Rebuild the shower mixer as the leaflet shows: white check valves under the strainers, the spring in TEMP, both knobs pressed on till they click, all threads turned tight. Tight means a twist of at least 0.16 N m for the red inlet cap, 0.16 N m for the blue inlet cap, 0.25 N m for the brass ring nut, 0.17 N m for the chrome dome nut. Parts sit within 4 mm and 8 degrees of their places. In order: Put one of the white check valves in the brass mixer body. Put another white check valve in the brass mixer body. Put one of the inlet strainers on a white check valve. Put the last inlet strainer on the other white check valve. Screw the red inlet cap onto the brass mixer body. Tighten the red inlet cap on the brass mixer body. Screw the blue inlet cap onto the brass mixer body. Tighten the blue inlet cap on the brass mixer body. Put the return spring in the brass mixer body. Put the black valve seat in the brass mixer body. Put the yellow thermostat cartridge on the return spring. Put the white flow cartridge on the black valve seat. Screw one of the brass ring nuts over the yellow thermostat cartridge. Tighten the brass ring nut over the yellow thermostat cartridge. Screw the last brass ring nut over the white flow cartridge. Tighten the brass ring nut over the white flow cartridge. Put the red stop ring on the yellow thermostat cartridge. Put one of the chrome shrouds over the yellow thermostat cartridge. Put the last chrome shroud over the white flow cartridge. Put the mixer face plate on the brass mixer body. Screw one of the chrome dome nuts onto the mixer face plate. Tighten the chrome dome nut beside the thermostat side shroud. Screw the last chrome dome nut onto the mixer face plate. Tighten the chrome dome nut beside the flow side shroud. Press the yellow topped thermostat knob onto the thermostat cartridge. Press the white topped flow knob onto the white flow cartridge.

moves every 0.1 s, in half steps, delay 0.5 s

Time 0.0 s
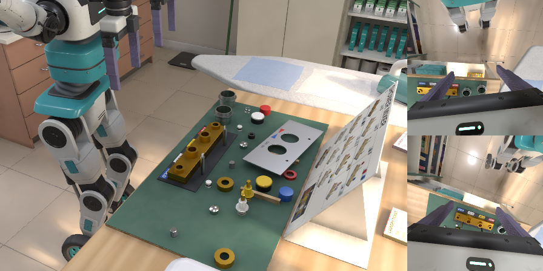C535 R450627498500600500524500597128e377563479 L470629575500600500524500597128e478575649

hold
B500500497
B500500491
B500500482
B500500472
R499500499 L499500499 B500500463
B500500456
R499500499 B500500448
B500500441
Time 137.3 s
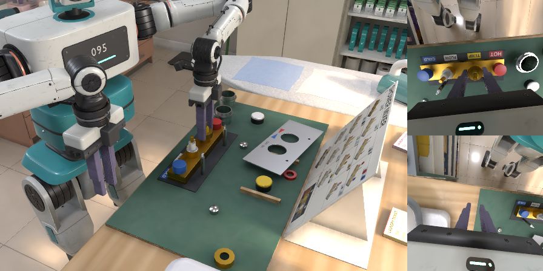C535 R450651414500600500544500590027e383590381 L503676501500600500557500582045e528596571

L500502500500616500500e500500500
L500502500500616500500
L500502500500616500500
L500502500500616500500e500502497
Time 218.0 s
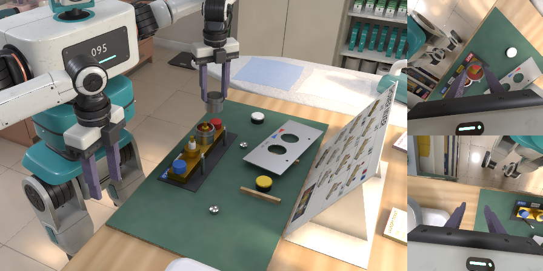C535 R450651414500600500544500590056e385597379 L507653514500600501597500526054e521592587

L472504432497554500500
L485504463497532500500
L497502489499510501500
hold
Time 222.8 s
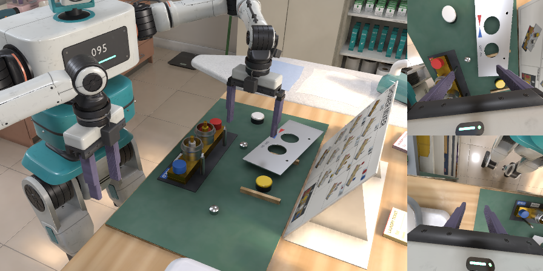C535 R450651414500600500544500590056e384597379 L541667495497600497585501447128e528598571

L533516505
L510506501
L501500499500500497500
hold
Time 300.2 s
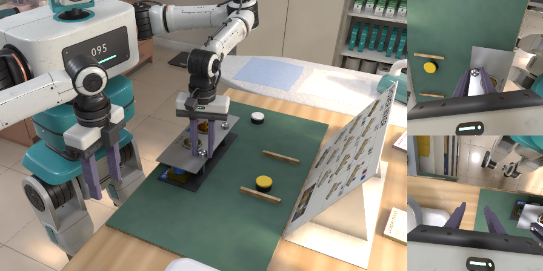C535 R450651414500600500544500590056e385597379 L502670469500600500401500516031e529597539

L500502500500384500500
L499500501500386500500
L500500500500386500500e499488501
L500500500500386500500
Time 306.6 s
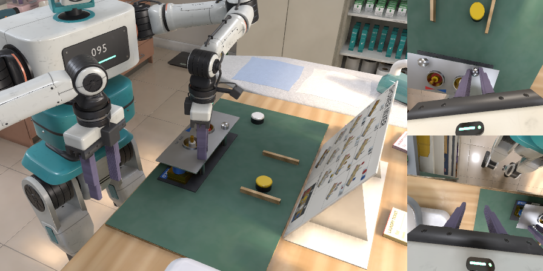C535 R450651414500600500544500590056e385597379 L501671469500600500470500405023e529594538

L499498501500544500500
L500498503500544500500
L501498501500542500500
L500498500500532500500
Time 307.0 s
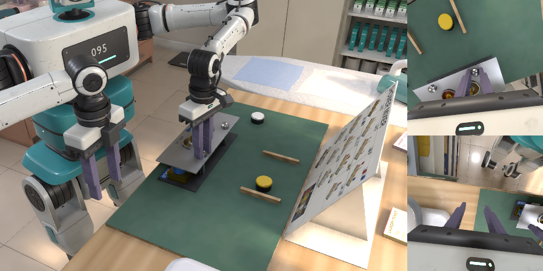C535 R450651414500600500544500590056e385597379 L501671469500600500430500429024e529595538

L500500500499518499500
hold
hold
L500500500501502501531
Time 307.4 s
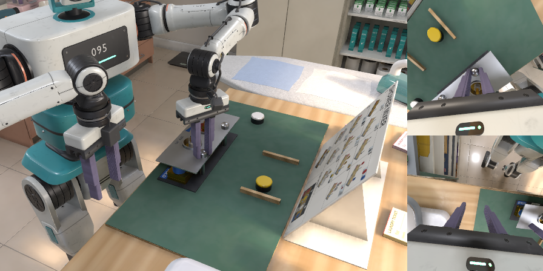C535 R450651414500600500544500590056e385597379 L501671469500600500413500451024e529596539

Le499492499
hold
hold
hold
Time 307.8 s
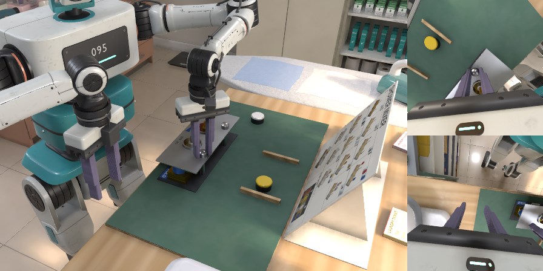C535 R450651414500600500544500590056e385597379 L501670469500600499407500464024e529596539

hold
hold
hold
L501480501
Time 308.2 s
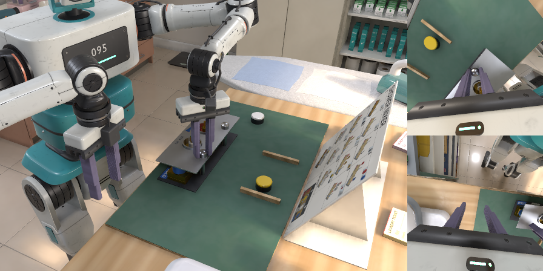C535 R450651414500600500544500590056e385597379 L501670469500600500407500464030e529595539

L508462500500494500500
L536466489500460497500
L565482481501424499500
L581502476500408500500e500500497
L586518475500406500500e500504492
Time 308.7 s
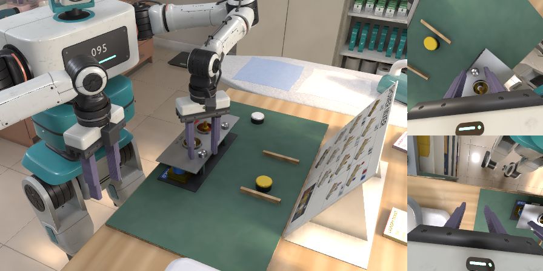C535 R450651414500600500544500590056e385597379 L501670469500600500406500465055e529595539

L584532475500406500500e499510486
L581544476500406500500e499518480
L581550476500406497500
L578548478500406497500
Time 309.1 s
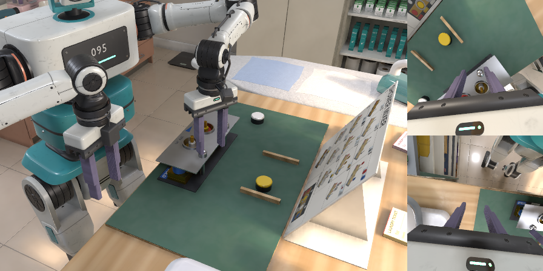C535 R450651414500600500544500590056e385597379 L511664466500600500427500432055e529593539

L565540481500406497500
L549530484500414497500e494510476
L526518491499446499500e497500489
L510504495e500502497
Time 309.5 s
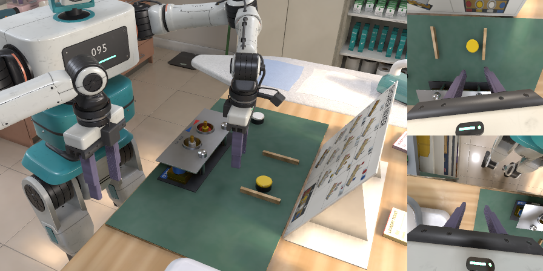C535 R450651414500600500544500590056e385597379 L530672461499600501490501400055e529597535

hold
hold
L500512500
L500526500
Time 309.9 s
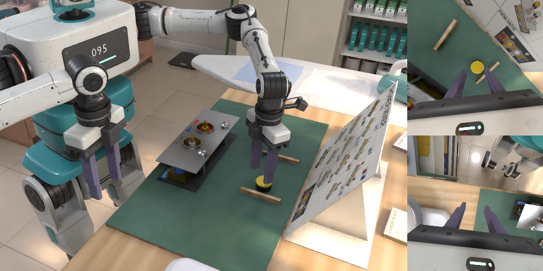C535 R450651414500600500544500590056e385597379 L542680458499600501553501416055e528600530

L500532500
L499530499
L500518500
hold
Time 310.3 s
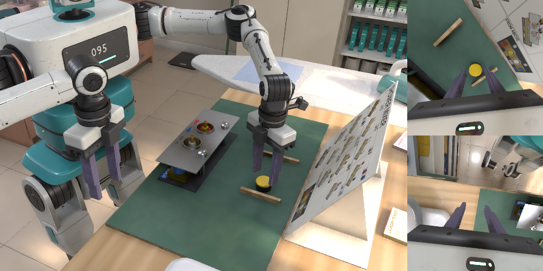C535 R450651414500600500544500590056e385597379 L543680457500600500556500417055e528601530

hold
hold
L500500500501500499460
L500500500501500499460
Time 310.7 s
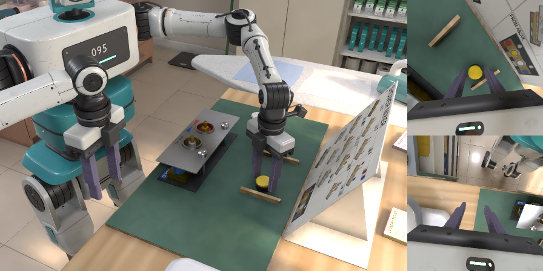C535 R450651414500600500544500590056e385597379 L543687457499600500556501417055e528604529

L499500499500500500460
hold
L500500500
L501500501500500500460
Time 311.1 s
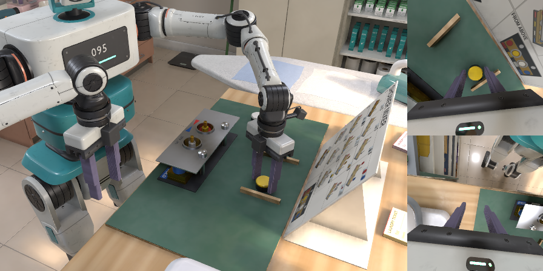C535 R450651414500600500544500590056e385597379 L543687457500600501556500417055e528604529

L500500500500500500490
L500500500500500500490
L500500500500500500490
hold
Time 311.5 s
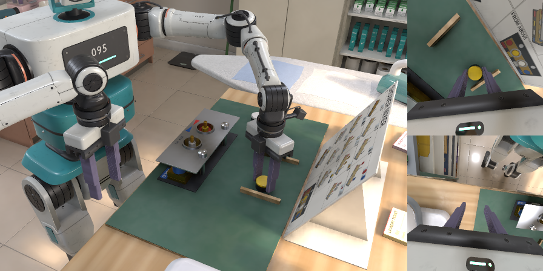C535 R450651414500600500544500590056e385597379 L543687457500600501556500417043e528604529

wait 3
L500480500
L495460506500494500500
L476448527500464500500e506462535
L455444548500434500500e509456559
L441448563500420500500e507456570
L436454572501418501500
L433458575503418503500
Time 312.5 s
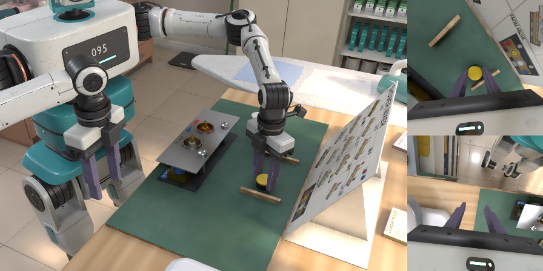C535 R450651414500600500544500590056e385597379 L542683458500600500557500418042e528602530

L432458573502416504500
L432458573500416503500e491470567
L433460575501416501500e488470564
L432468576503418503500e487478563
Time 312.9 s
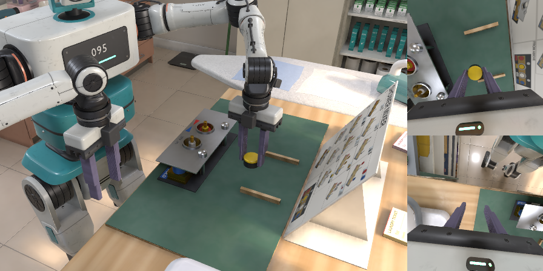C535 R450651414500600500544500590056e385597379 L531671470501600500592499461042e529593545

L432478573502418504500e485484559
L440490564500416503500e485488553
L455500551501422501500
L475502528503452503500
